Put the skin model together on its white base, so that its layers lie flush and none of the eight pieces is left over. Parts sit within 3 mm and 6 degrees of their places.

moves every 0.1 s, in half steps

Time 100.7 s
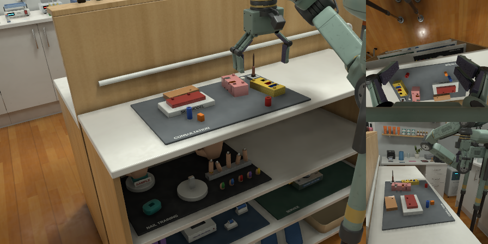C527 R546573469500600500404500472120e599549532

hold
B499503500
B498511500
B496520500
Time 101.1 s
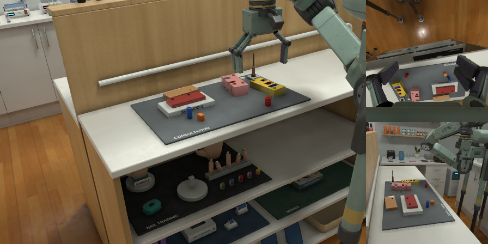C527 R544573468500600500404500472120e598549531

B496525500
B496523500
B497514500
hold
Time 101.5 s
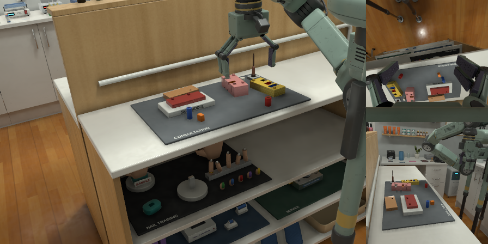C527 R536573464500600500404500472120e590549527

B500500500
B500500500
B500502500
B499504500
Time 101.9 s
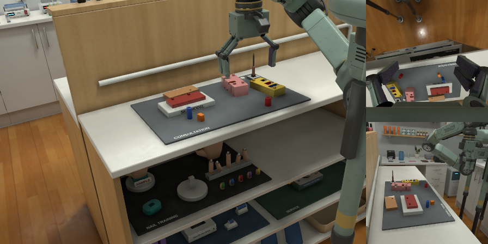C527 R536573464500600500404500472120e589549527

B499505500
B499506500
B499507500
B499508500
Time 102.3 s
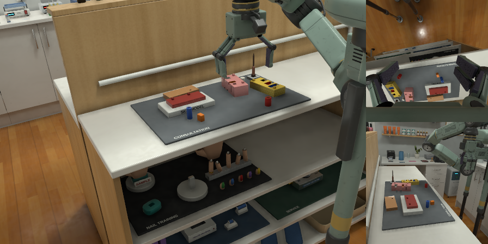C527 R534573463500600500404500472120e587549526

B498508500
B498509500
B498509500
B499510500
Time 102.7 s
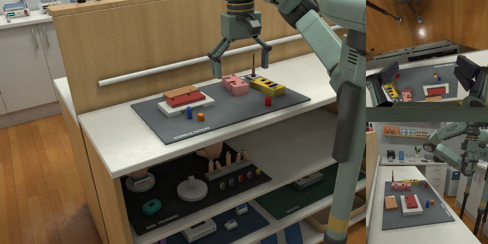C527 R530573461500600500404500472120e584549524

B498510500
B498510499
B498511499
B498511500
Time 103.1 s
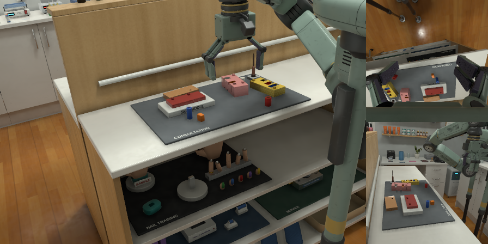C527 R527573459500600500404500472120e580549522

B498511500
B498511500
B498511500
B498511500
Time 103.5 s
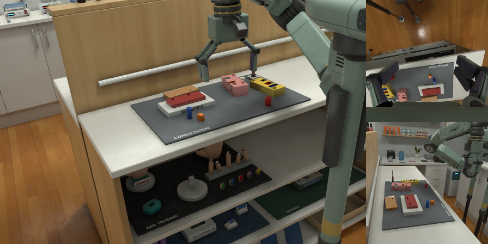C527 R522573457500600500404500472120e576549520

B498511500
B498511500
B498510500
B498509500
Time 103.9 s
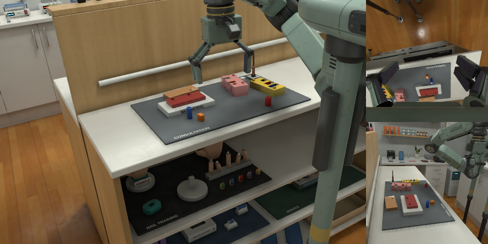C527 R518573455500600500404500472120e572549518

B498509500
B498509500
B499508500
B499507500
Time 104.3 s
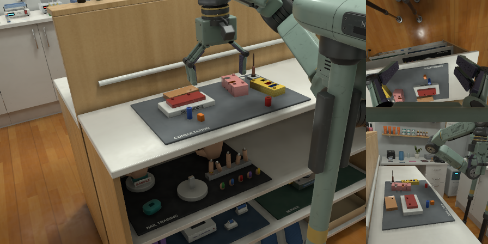C527 R515573453500600500404500472120e569549517

B499506500
B499505500
B499504500
B499504500
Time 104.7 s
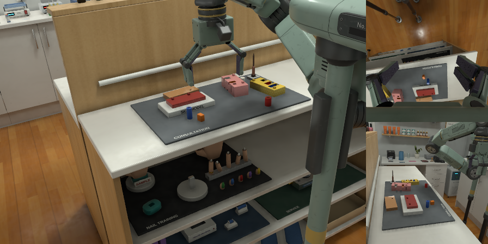C527 R514573453500600500404500472120e567549516

hold
B500502500
hold
hold
hold
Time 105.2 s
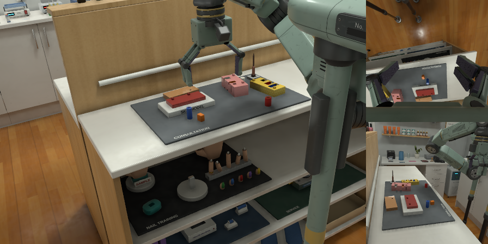C527 R513573452500600500404500472120e566549515

hold
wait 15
R505500510500500500490
R513500522
R524502545500498500500
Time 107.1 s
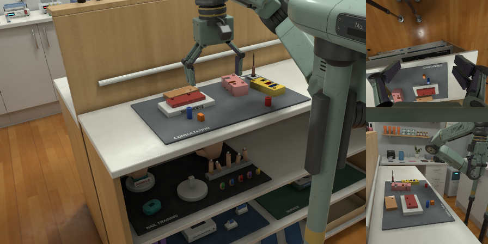C527 R514573454500600500404500472113e568550516

R535502566500496500500e565520525
R547504589500494500500e604512524
R558506604500494500500e629508517
R564508618501494498500e648504504
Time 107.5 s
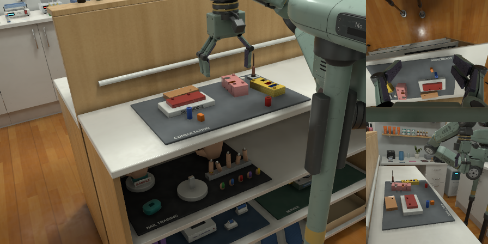C527 R525574474499600499405499468110e587554521

R564512618501492498500e644502491
R565514620501492498500e642496475
R563516619501490498500e624498468
R565518620501490498500e612500463
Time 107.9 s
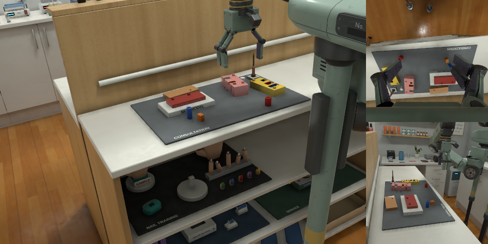C527 R538577499500600499407500462110e615554518

R564520618503490500500e595502461
R563526619503492500500e580506464
R563530619501492498500e566512470
R562536618500492500500e552516477
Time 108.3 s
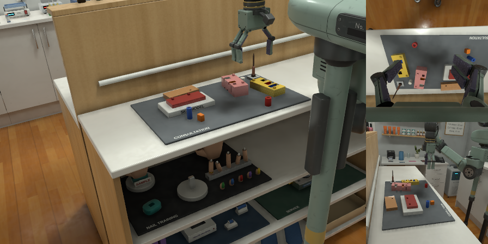C527 R551583523500600499410500457110e632556511

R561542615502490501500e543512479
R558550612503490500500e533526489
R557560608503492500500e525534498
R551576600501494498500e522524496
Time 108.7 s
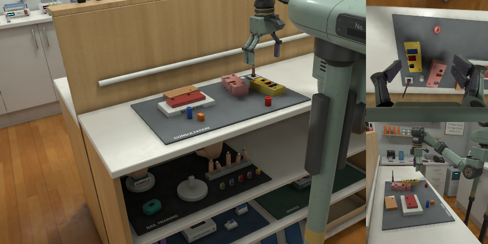C527 R564594545500600499413499451110e640561508

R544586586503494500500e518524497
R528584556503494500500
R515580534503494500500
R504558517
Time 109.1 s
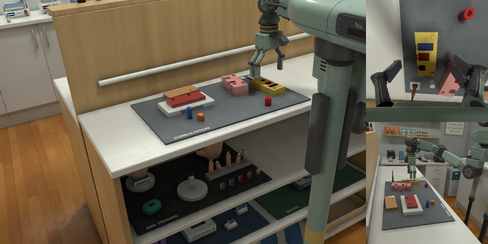C527 R569611556500600499415500448110e643568508

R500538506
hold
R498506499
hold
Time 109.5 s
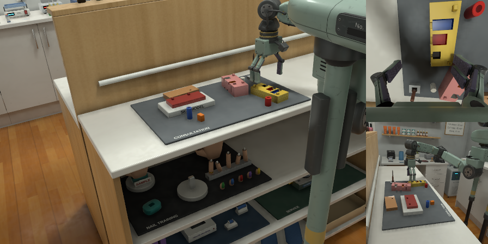C527 R569614556500600500415500447110e644570509

hold
R500492497
R498486490500498500500
R497482473500496500500
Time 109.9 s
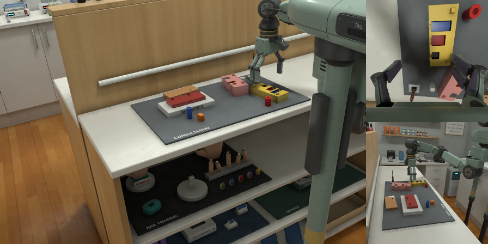C527 R569612555500600500415500447110e644570508

R496486454500496500500
R495500439500494500500
R494518434500494500500
R496536454498496499500
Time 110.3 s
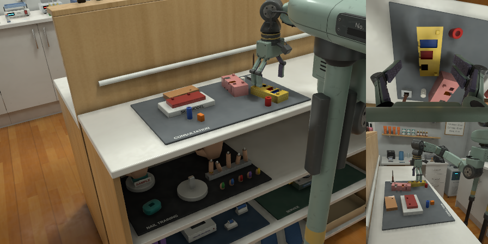C527 R568613543500600501417500444110e648569505

R497548479
R498542499
R500530500499498502500
hold
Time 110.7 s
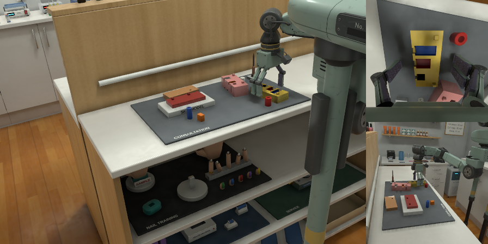C527 R568621542500600500418500443110e649573505

R500504500
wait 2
R500500500500500500460
R500500500500500500460
R500500500500500500460
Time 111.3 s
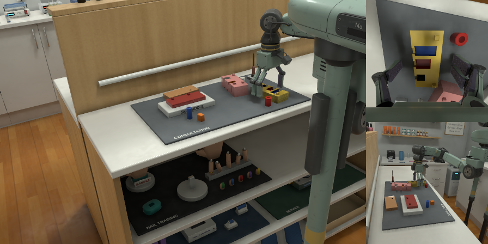C527 R568621542500600500418500443108e649574505

R500500500500500500460
R500500500500500500460
R500500500500500500461
hold
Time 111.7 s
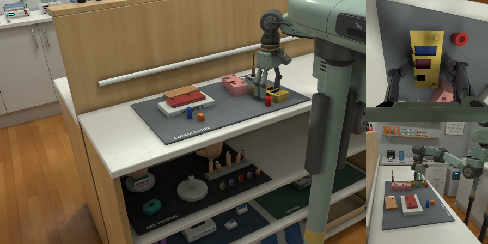C527 R568621542500600500418500443071e649574505

hold
hold
hold
hold
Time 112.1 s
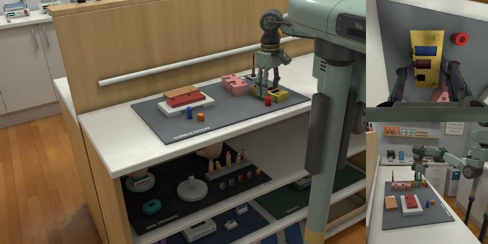C527 R568621542500600500418500443056e649574505

R500500500500500500492
hold
hold
hold
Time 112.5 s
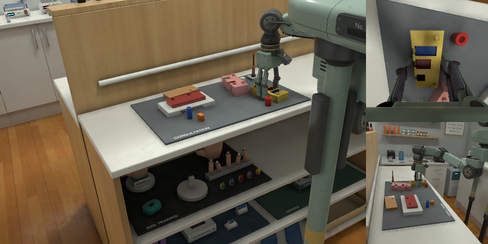C527 R568621542500600500418500443055e649574505

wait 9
R500488500
R500474500
R500450500
R494430500500504500500
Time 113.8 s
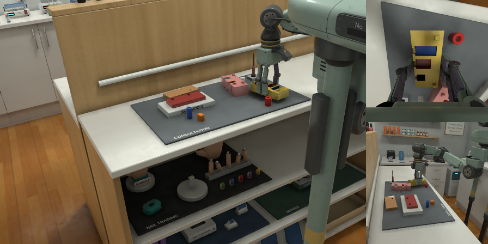C527 R568616542500600500418500443055e649571505

R463422494500526500500
R426430491500548500500e439430521
R397450487500564500500e417426528
R386470485500574500500e409438532
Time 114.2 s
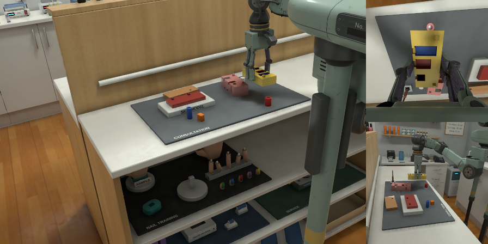C527 R555602540500600500405500468055e638559509

R381484484500578500500e405470542
R386490485500578500500e403484540
R387494486502578501500e405500539
R390496486502580501500e404500533
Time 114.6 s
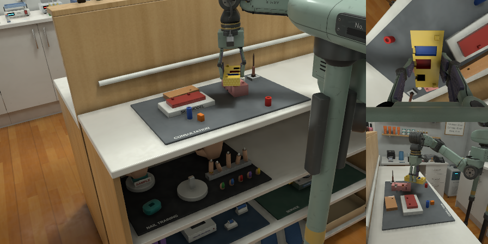C527 R532600537501600500403501523055e618554517

R388502485500580503500e400510532
R388506485500578503500e398502522
R387512486502574501500e398512519
R393514486502568501500e399516515
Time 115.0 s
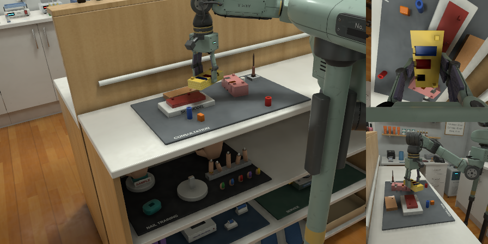C527 R509601534501600500429501570055e597555522

R407524488502556501500
R430528492502542501500
R457528494500526503500
R480524498499514502500
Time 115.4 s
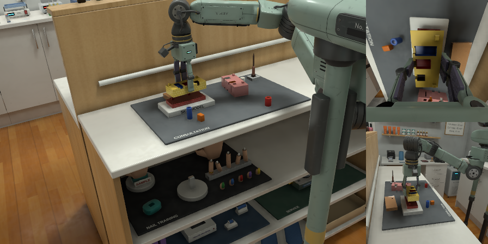C527 R493606532500600500454500589055e582557523

R496514502500506500500
hold
hold
hold
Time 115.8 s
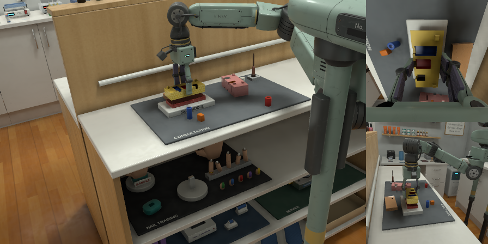C527 R493608532500600500457500590055e582558523

R502500501
R503502500
R501504498
R500508500
R500510500
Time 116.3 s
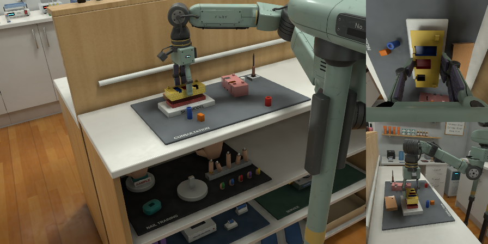C527 R493609532500600500457500590055e582558523

R500512500
R501510498500500503500
R500510500
R500506500
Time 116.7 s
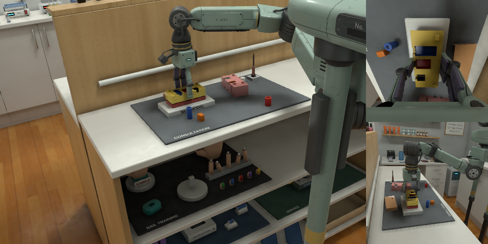C527 R493611532499600500456500590055e583560524

hold
hold
R500500500500500500510
R500500500500500500509
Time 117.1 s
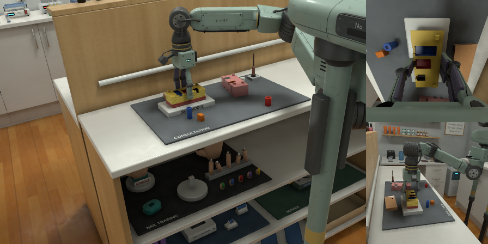C527 R493612532499600500456500590057e583560524

hold
hold
hold
hold
R500490500500500500511
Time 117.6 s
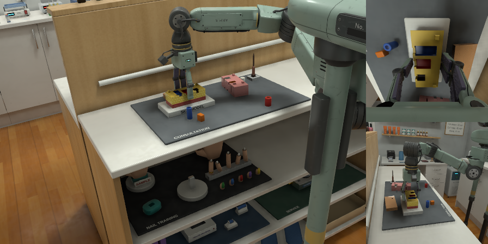C527 R493612532499600500456500590065e583560524

R500476500
R500454500
R507440498499500502500
R545444497495504509500
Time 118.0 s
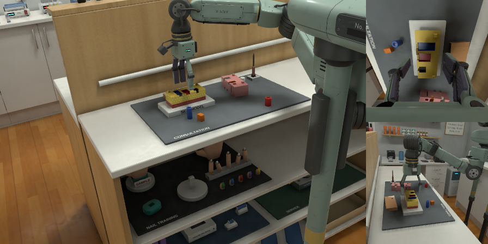C527 R494602532498600499456500590076e583556522

R587462494490508520500
R619482492488512529500
R628494490485514535500
R630500489484516536500
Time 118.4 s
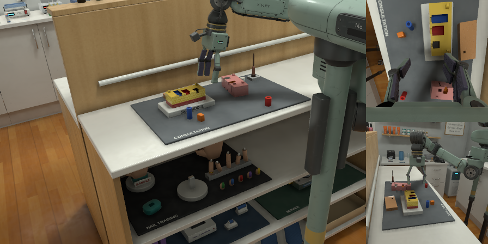C527 R517598530477597493465499594076e613560521

R632504488484516539500
R631508487484516542500
R628512487486516541500
R627520486486516541500
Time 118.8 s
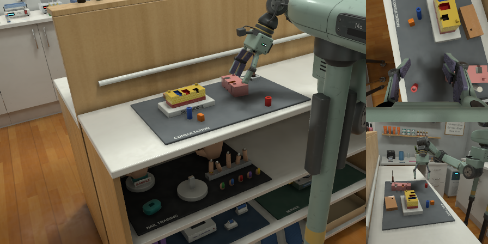C527 R541600528452587488475499597076e649580507

R625526485488514540500
R621534486491514537500
R611544486494512534500
R580554488495510527500
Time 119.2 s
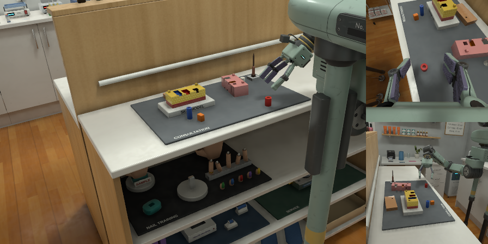C527 R567607525427568490486499599076e668609481

R549558490496508520500
R519548493497504513500
R500530497
R496514499
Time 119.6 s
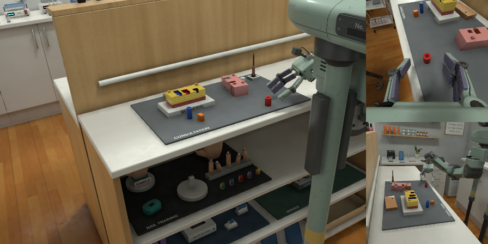C527 R571616524422561491489500599076e669624470

R497506500
hold
hold
R490508499500502500460
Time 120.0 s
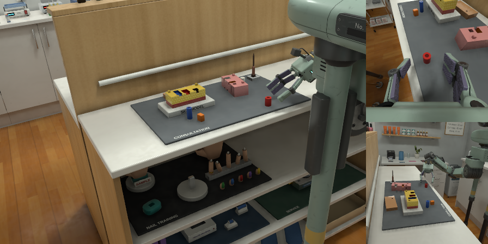C527 R571616524422562491489500599076e669624470

R481514497500502500460
R476518497499500502460
R480514498499500502460
R487510499500500500460
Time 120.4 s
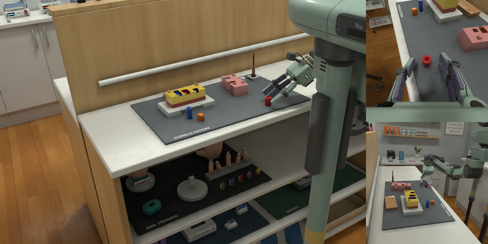C527 R566619523421561491489500599051e668626471

R496502499500500500460
hold
R500500500500500500500
hold
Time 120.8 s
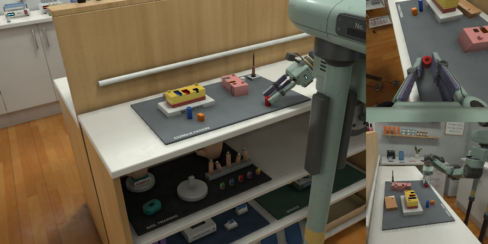C527 R566619523422561491489500599021e668626471

hold
hold
R500500500500500500493
hold
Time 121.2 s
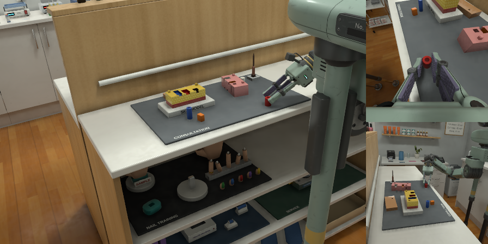C527 R566619523422561491489500599021e668626471

R500500500500500500504
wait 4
R500498500501500496500
R500494500501500490500
R498492499503500481500
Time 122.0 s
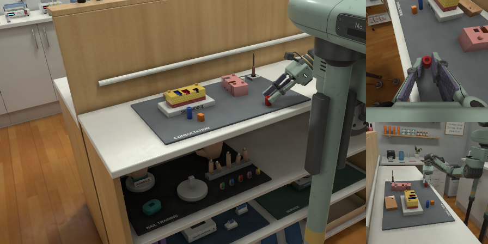C527 R566619523423564492489500599020e668624472

R496492499504500471500
R493490499504500459500
R493488499505500449500
R490490499507500440500
